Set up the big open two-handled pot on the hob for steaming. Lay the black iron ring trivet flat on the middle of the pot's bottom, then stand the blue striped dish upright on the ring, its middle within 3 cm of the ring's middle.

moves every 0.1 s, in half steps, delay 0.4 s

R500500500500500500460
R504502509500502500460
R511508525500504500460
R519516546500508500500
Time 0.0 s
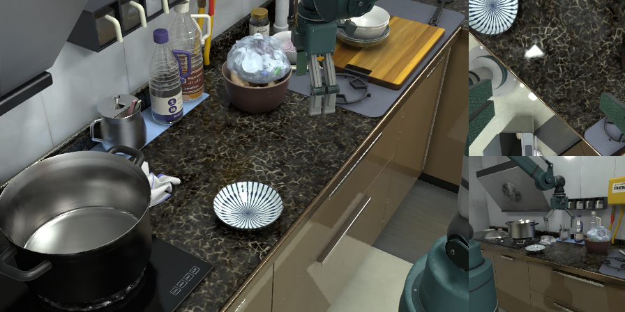C538 R542719591500600500480500598164e601560470

R530522568500512500460
R537524584500516500460
R538526589501516498460
R540528590502516497476
R541528593502518497500
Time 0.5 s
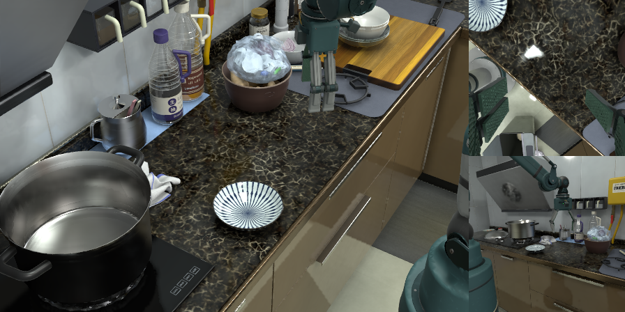C538 R545721598500600500485500599124e599561475

R539528592503518499500
R540530590504516498500
R540532590504516498500
R540536590504518498500
R539540588504518498500
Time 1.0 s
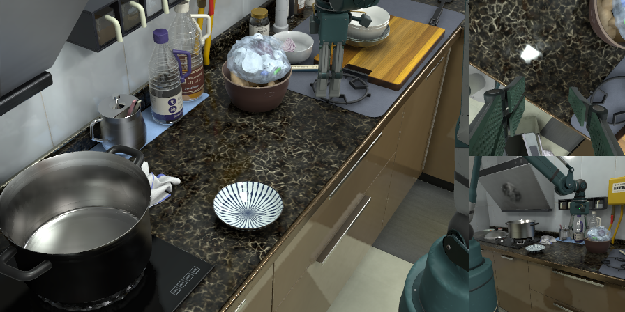C538 R556729623499600498501502600076e595565497

R536544586504516498500
R534548577504514498500
R527552564503512499500
R517548542
R509538521
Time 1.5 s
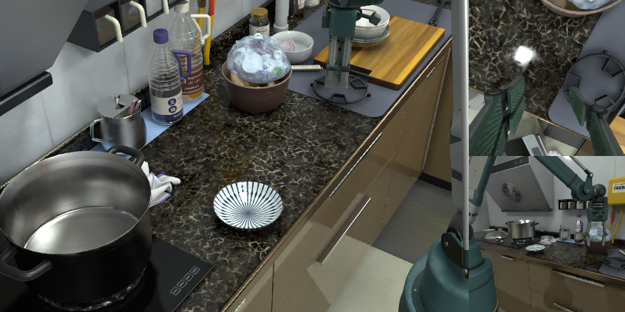C538 R567739647499600499517501599076e594574519

R501522505
hold
R500500500
R500500500
hold
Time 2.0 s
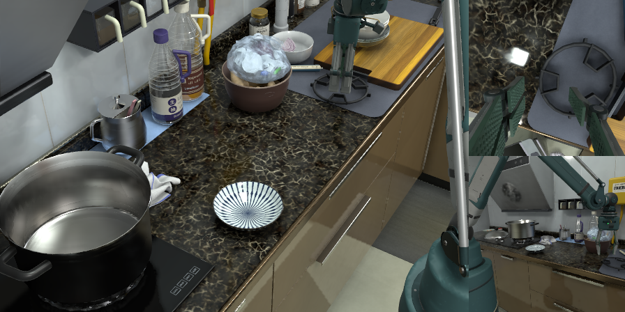C538 R573751660499600499524501597076e594583536

R498508499
R498522499
R496534500
R496544500500498500500
R497544501
R500538500
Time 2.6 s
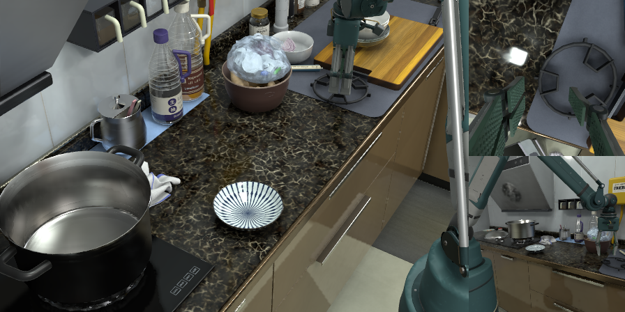C538 R573752660500600500524500597076e594583536

R498528499
R498518499
R500512500
hold
hold
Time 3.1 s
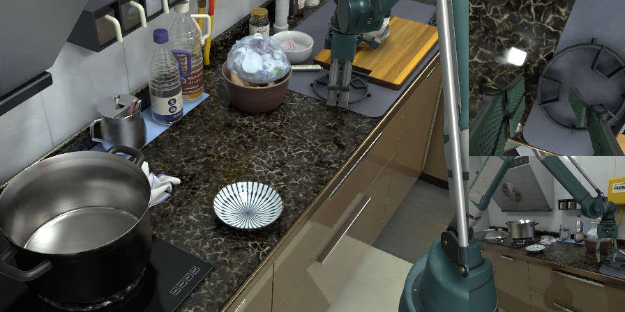C538 R572763660500600500523500597076e592588543

R500498500500500500460
R500500500500500500460
R500500500500500500460
hold
hold
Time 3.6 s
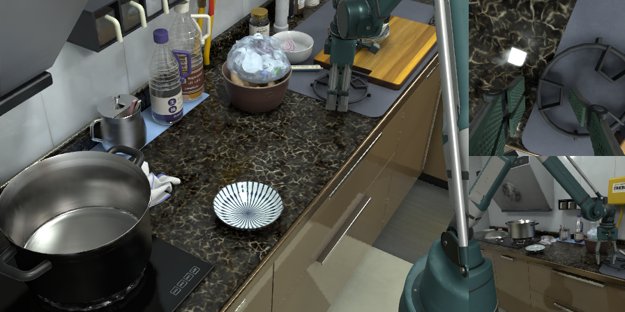C538 R572766660500600500523500597076e592589544

R500500500500500500460
R500500500500500500460
R500500500500500500490
R500500500500500500490
R501492498500500500490
R505480496
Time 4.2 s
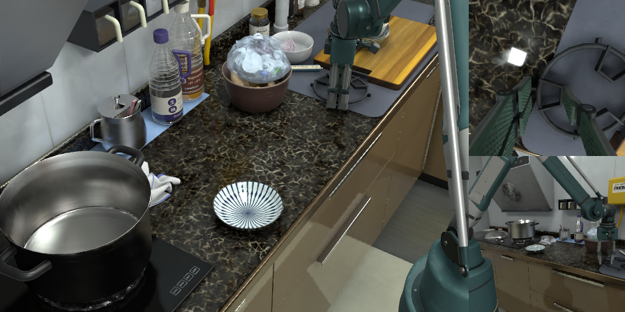C538 R572766660500600500523500597052e592589544

R506462490
R507446481
R504428465
R499418451
R489418436
R480426428
R471434423498498499500
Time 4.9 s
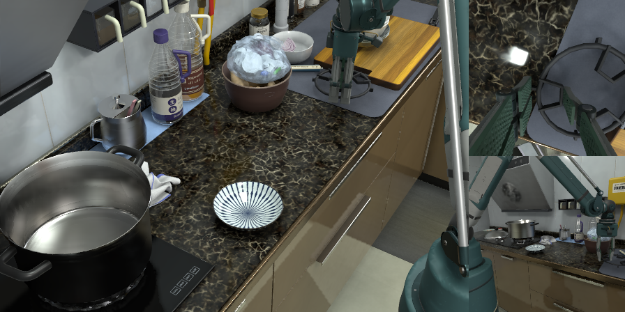C538 R573758657500600500523501597052e593585539

R464440419498496499500
R458448418500494500500
R453452415499494502500
R450458415497494501500
R447462416497494501500
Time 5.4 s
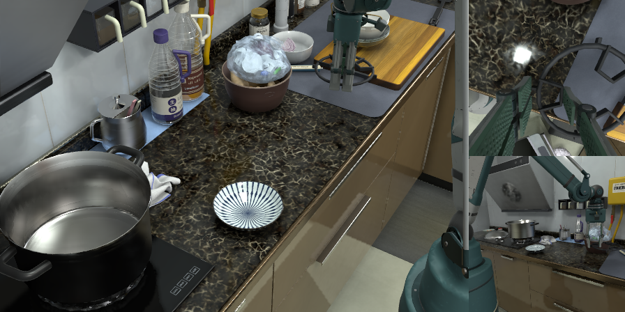C538 R569737640500600500522500597052e595571514

R443466416498494503500
R441468415498496503500
R440472416499496502500
R437474417499494502500
R436476419498494503500
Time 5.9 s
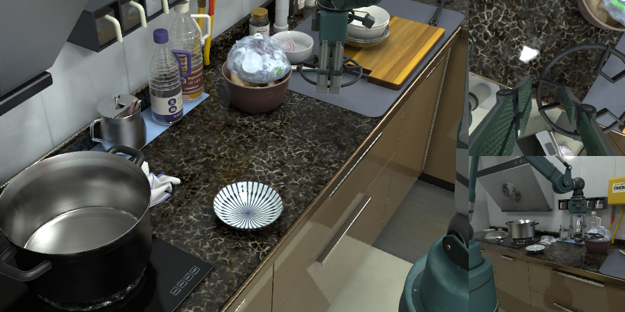C538 R556724616501600501517499599052e596564491

R433478420498494503500
R431480420498494503500
R431482420496494502500
R431482420
R428484421497496505500
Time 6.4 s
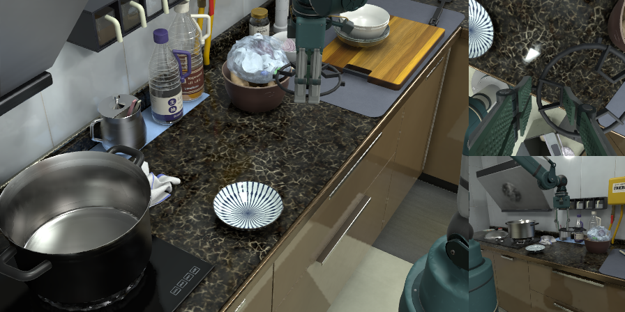C538 R538717593501600501512499599052e599560472

R425484422498494503500
R424486423498494503500
R424488423497494505500
R424488423497494505500
R423488425496494502500
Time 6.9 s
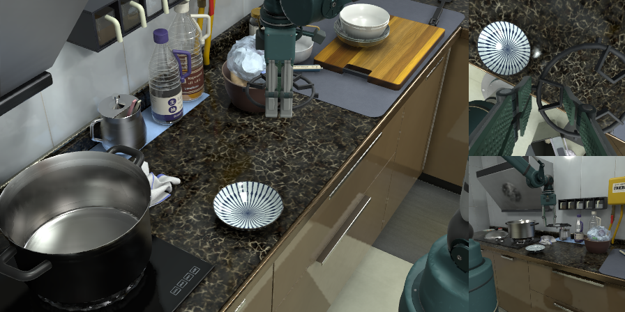C538 R519712571502600501508499600052e603559461

R422490427496494502500
R420492426
R420492426497496505500
R419492428497494505500
R419492428498494503500
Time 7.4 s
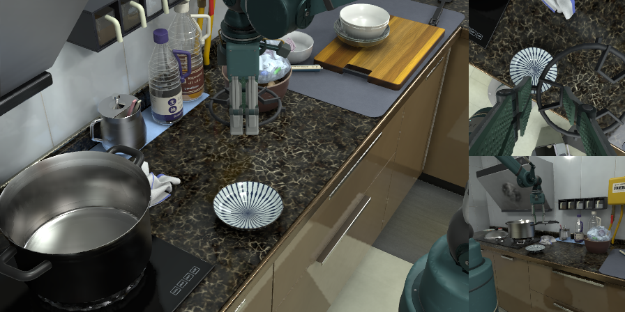C538 R499708550502600501502499600052e605559458

R417492428496494502500
R417494428496494502500
R416496430498494503500
R416496430498494503500
R416496430
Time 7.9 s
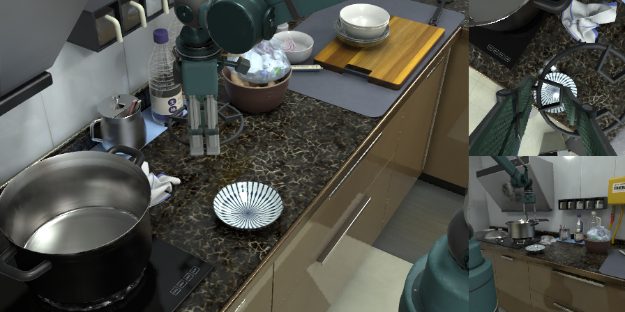C538 R477706529501600501498499600052e601559460

R416496430495496504500
R415496432498494503500
R414496434498494503500
R413498431498496503500
R413500431
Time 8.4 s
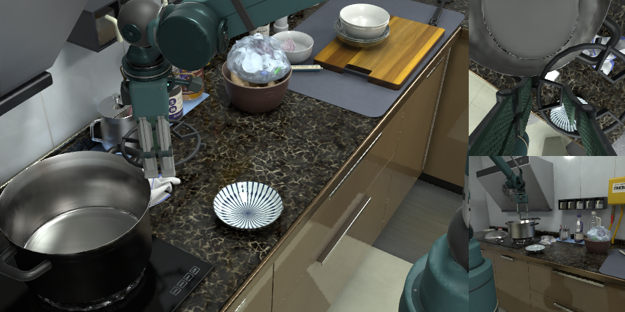C538 R455705510502600501493499600052e589560463

R415500435
R422498443
R437498454
R455500467
R473502482
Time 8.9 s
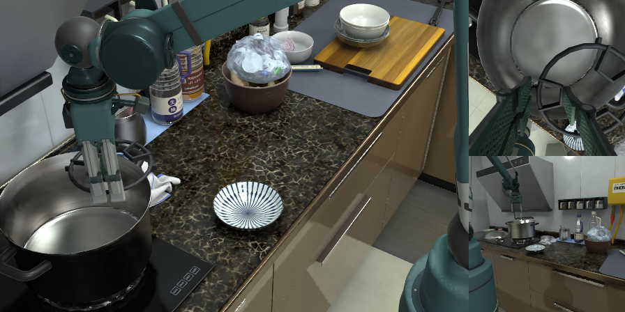C538 R432704491501600501489499599052e573563463

R488500493
hold
hold
R499504502
R499516502
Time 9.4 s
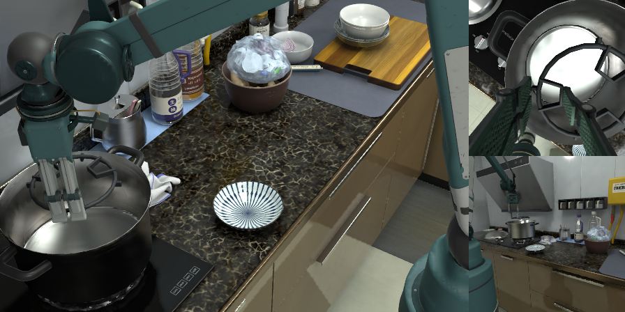C538 R417704479501600500489500599052e563566462

R499534502
R500558500
R500578500
R499592502
R499594502
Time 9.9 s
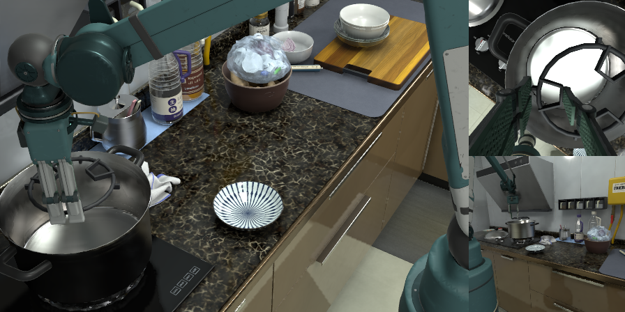C538 R417706479500600499489501599052e562566462

R500590500
R500580500
R500570500503500499500
R500560500
R500548500
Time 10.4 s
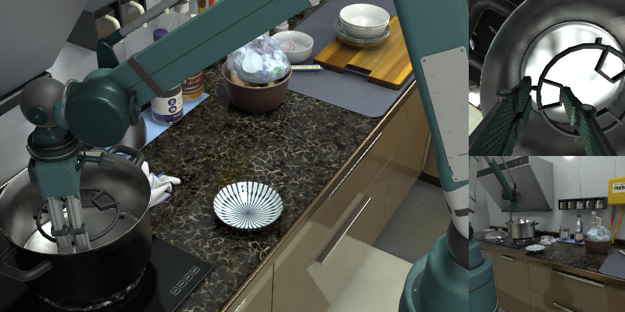C538 R417728480500600499489501599052e551571464

R500538500
R500526500
R500516500
R502506501
hold
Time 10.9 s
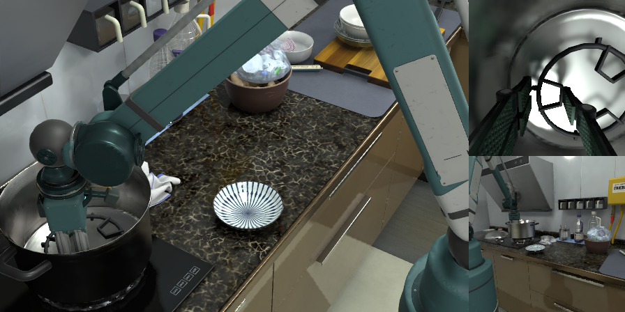C538 R417748480500600500489500599052e539576465

R500498500
hold
R500500500500500500514
hold
hold
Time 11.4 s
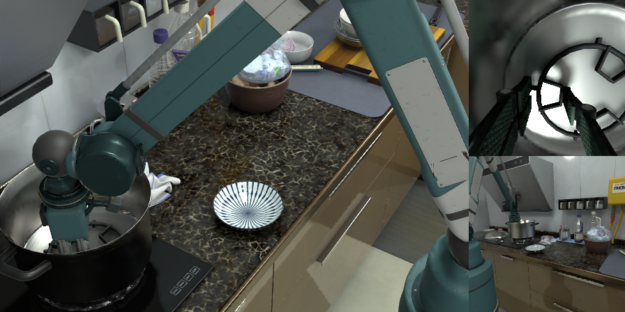C538 R417753480500600500489500599052e536578465

hold
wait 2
R500496500
R500482500
R500462500
R500438500
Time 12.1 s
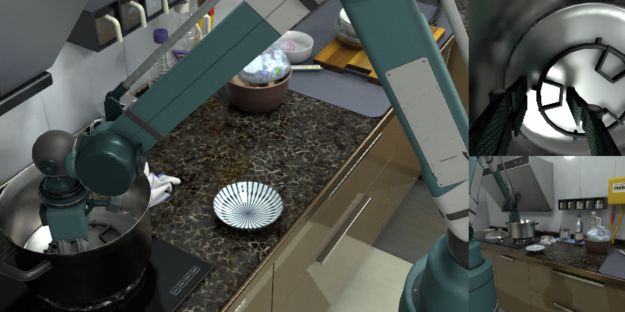C538 R417753480500600500489500599066e536578465

R502418501
R507404504
R513396510
R524398519499500502500
R537406528496504502500
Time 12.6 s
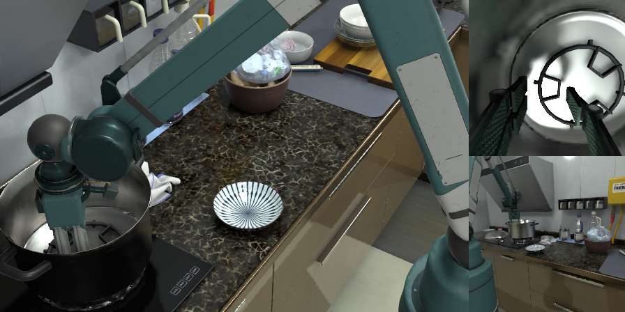C538 R417742480500600500489500599067e541575465

R553420540494512503500
R566436550488518505500
R577456559487520506500
R583476564488522505500
R586490566486522504500
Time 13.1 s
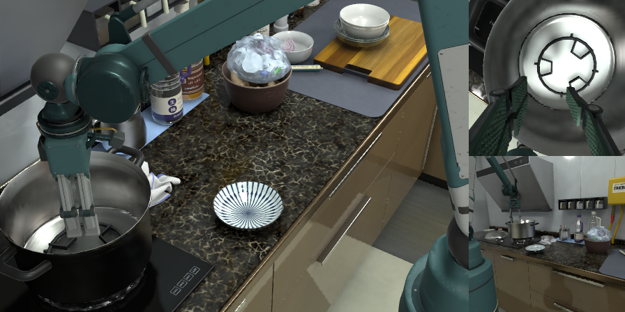C538 R424714485499600498491502600066e561567464

R588498567486522504500
R588502567488522505500
R588504567489522503500
R588508567487522502500
R586512566487522502500
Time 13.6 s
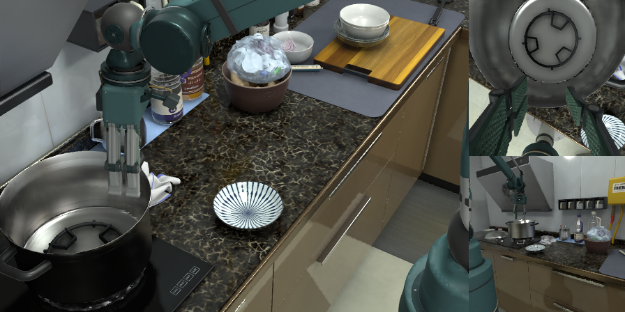C538 R445706501492599485510516598066e584561464

R586520566490520501500
R585526565490520501500
R584534563488522500500
R582540562488522500500
R580548561488520500500
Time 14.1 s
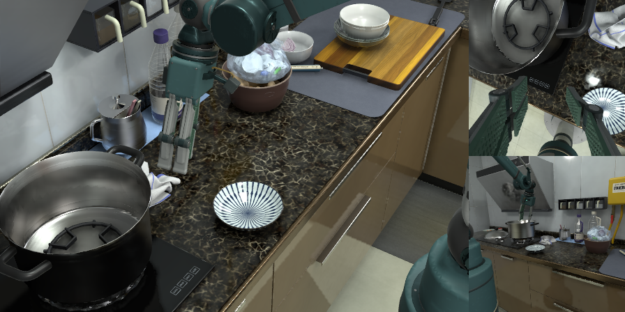C538 R470707519482595474529531591066e598560462

R580554561488520500500
R576556560488522500500
R574556559489522498500
R575556558489520498500
R575558558489520498500
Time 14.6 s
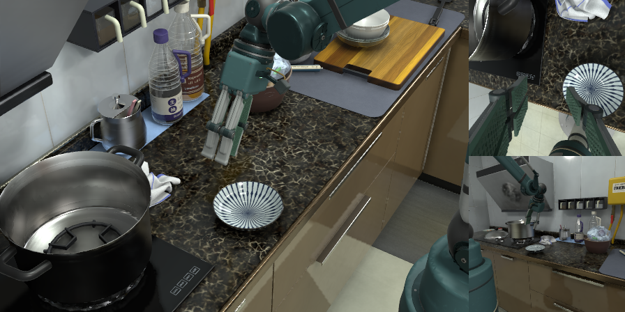C538 R492718536470589465544545578066e599560465

R575562558489520498500
R570566555489518498500
R561568547493512496500
R544568535499504495500
R522556518
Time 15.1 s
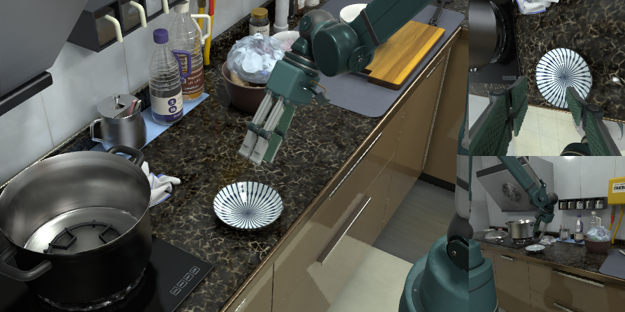C538 R513733551458582461556557560066e594562481

R505540503
R499520497
hold
hold
R492516493501500498460
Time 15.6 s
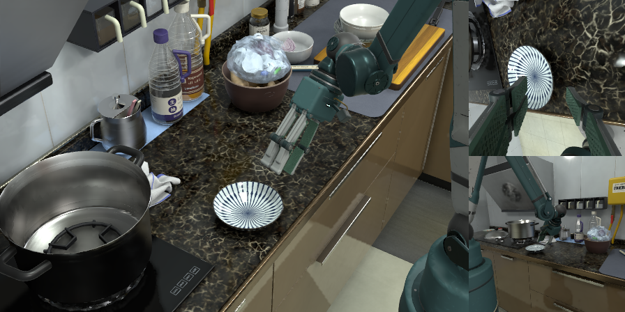C538 R524750560454580461560561553066e590568505

R485532486500500500460
R480538483500500500460
R481538482
R481534484500500500468
R486528487
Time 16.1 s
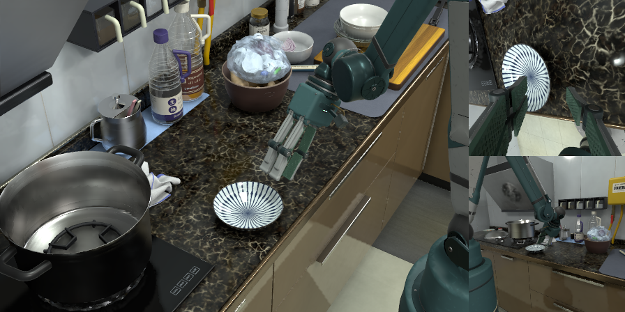C538 R523754559456581461561559553066e588569507

R490520489
R492514493
R497508498
hold
hold
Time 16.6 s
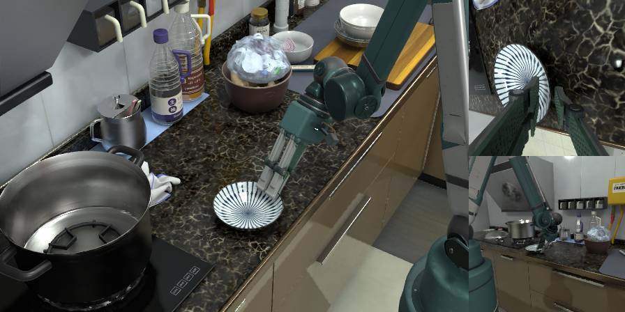C538 R518763555456581461561559553027e582574516

hold
hold
R500500500500500500474
hold
hold
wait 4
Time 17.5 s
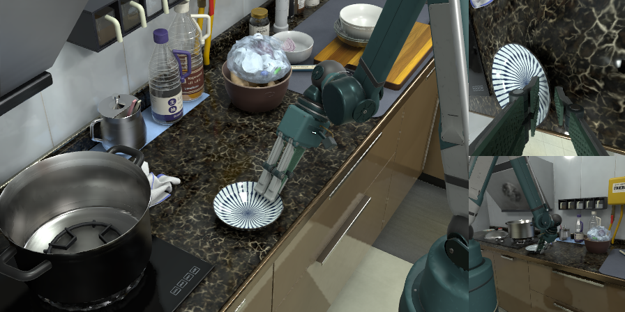C538 R518764554456581461561559553026e580575517

hold
R500496500
R500488500
R498476499
R498464499
R499450497
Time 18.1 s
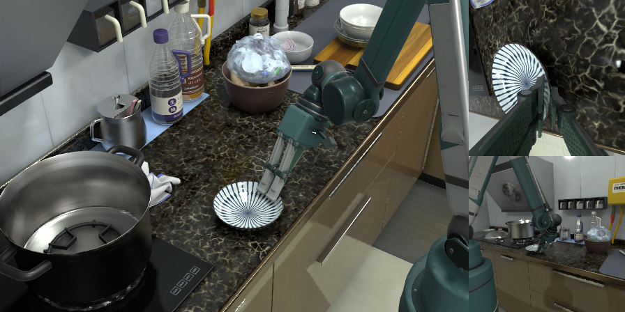C538 R518764554456581461561559553008e580575517

R498440496
R493430496
R490420494498504503500
R484412491498506503500
R478406487500508504500
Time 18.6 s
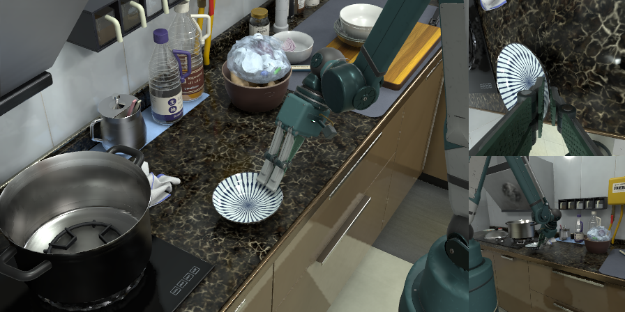C538 R517755554457582461561558554008e584570508

R469404482500508504500
R463408476500508504500
R453414473497508505500
R445420468496508507500
R436430463496508507500
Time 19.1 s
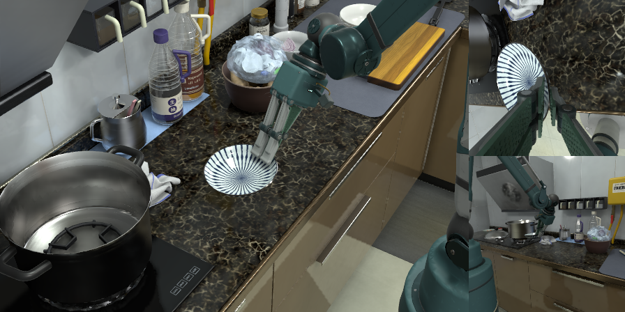C538 R513731551457583464564556552008e594562483

R427438458499508506500
R422450455499508506500
R417460452496508507500
R414470452496508507500
R411478450496506507500
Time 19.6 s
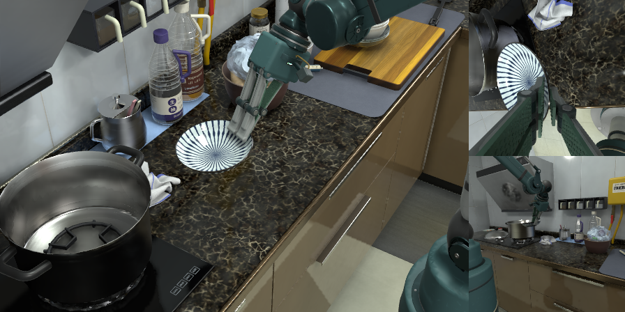C538 R498709543455583467568556548008e605559461

R412484449496506507500
R412490449497508505500
R410494448497508505500
R407498448497506505500
R409500449497506505500
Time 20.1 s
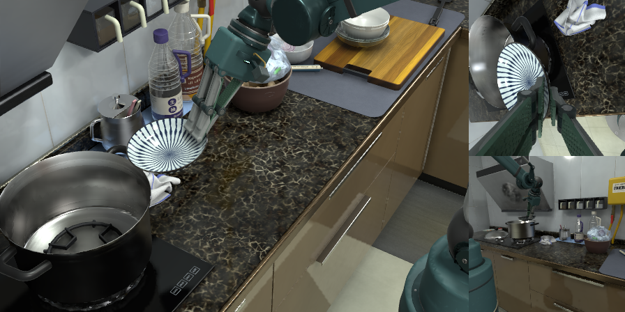C538 R475700529453583471571555543008e609559455

R410502448497506505500
R415502451497504505500
R422502455
R438502464
R457502475
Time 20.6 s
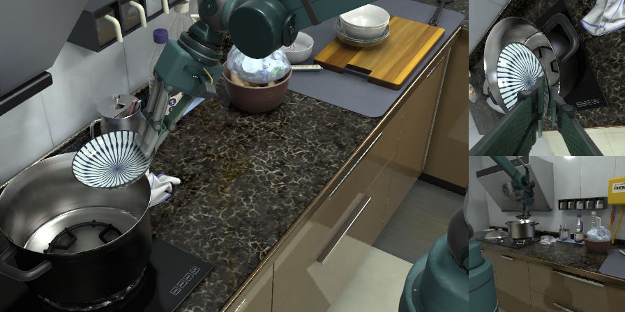C538 R450699515451584475574555538008e604559459

R475500488
R490500494
hold
hold
hold
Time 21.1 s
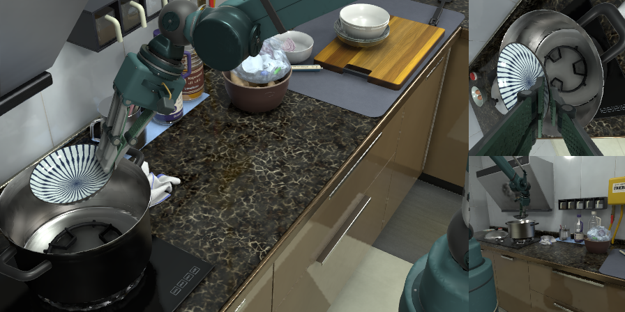C538 R433700506450583475574556537008e595560463

R493516496502500497500
R488536493505500491500
R483562493510500483500
R486578492511500477500
R486582492512500475500
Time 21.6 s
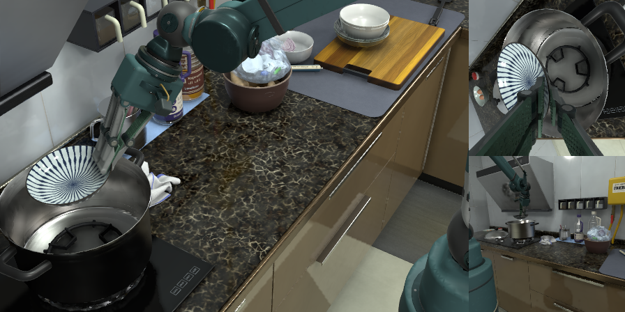C538 R433700505450583475574556537008e594560463

R493574496510500478500
R495566497505500487500
R498558499
R500546500
R500536500
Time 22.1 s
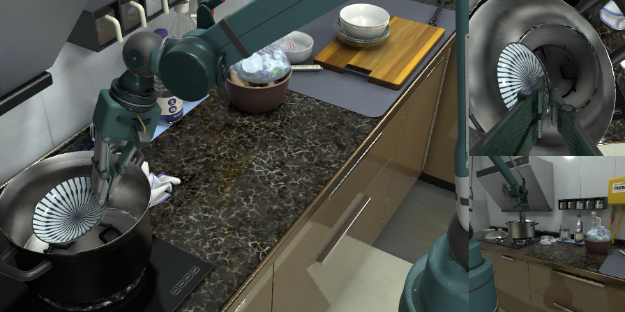C538 R429720503467593484583536541008e578563468

R500524500
R500516500
hold
hold
hold
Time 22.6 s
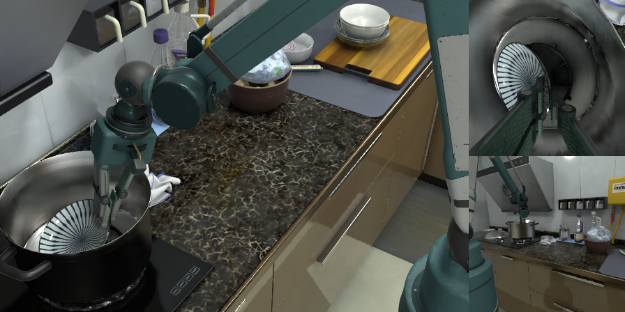C538 R428734502471594485585533542008e566566472

R500500500500498500517
hold
hold
hold
hold
hold
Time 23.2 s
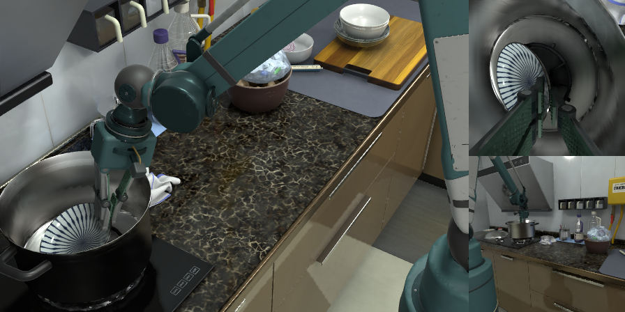C538 R428736502471595485585532542008e564567472

R500502500
R505510503504500493500
R509518505509500484500
R509522508511500481500
R511524509510500478500
R512524507509500480500
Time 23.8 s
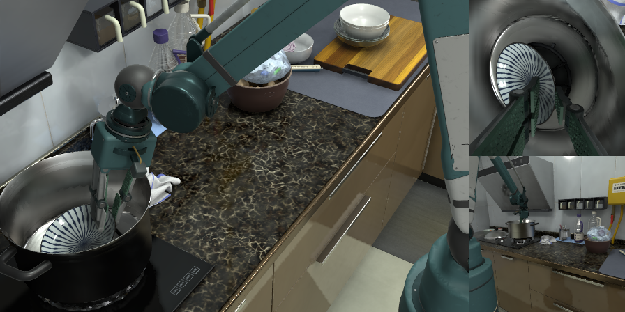C538 R428736503471595485585532543025e564567472

R510518506508500482500
R509498505506500490500
R502476504
R504452500501500498500
R502436501
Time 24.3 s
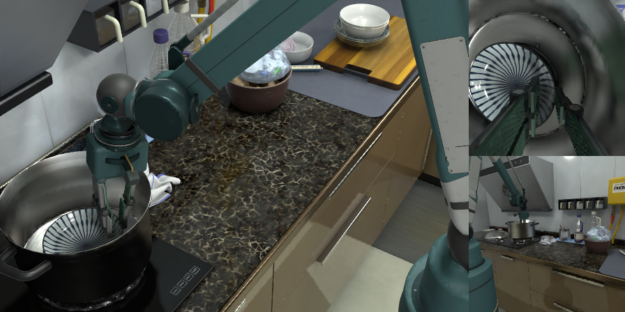C538 R431742504487599493588514544025e556569473

R503418502
R503408502
R510404494
R518406485
R538420471
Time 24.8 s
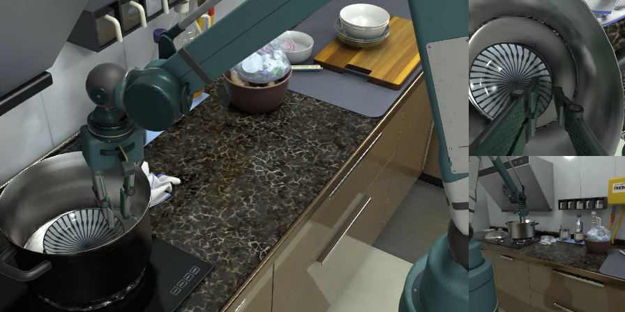C538 R433733505493600496589508545025e561567471

R556438459
R570456448
R572470445
R566482450
R556490459
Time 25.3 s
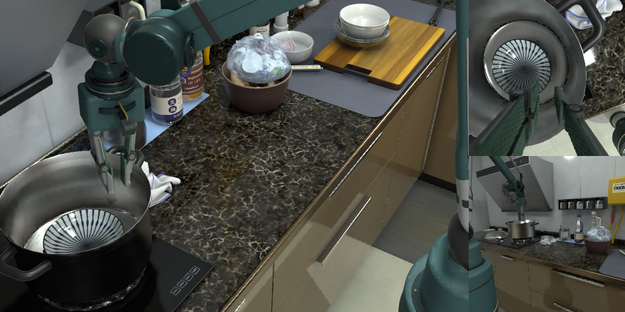C538 R437708502493600496589508545025e579562465

R541496469
R528498479
R513500489
hold
hold
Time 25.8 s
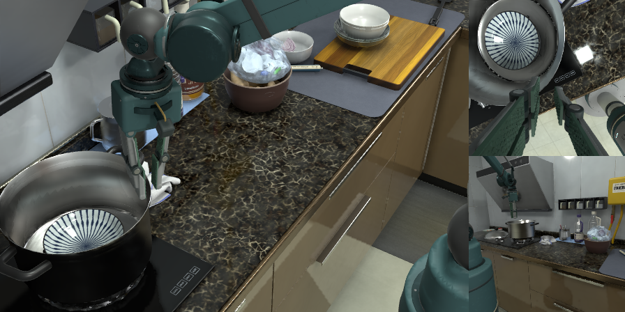C538 R455700489492600497589509545025e603559458

hold
hold
hold
hold
hold
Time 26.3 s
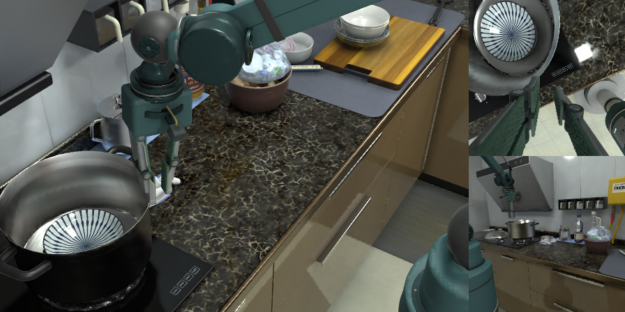C538 R459700486492600497589509545025e607559457

hold
hold
hold
hold
hold
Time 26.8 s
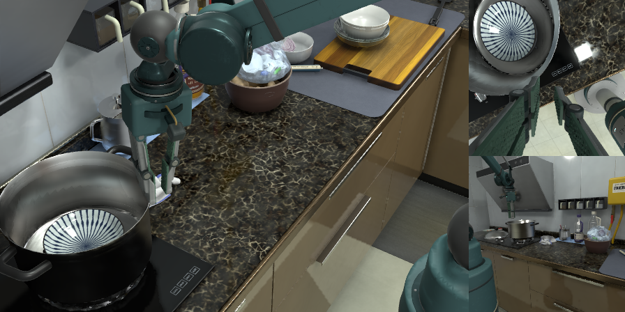C538 R459700486492600496589509545025e606559457

hold
hold
hold
hold
hold
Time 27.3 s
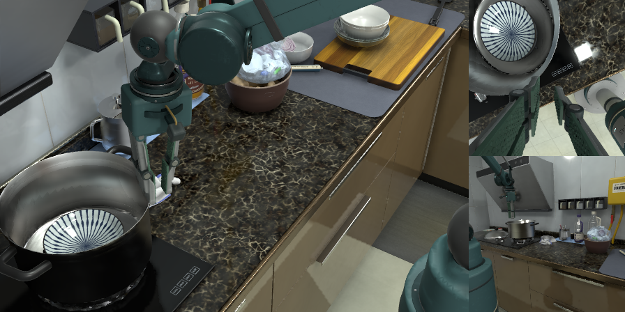C538 R459700486492600496589509545025e606559457

done
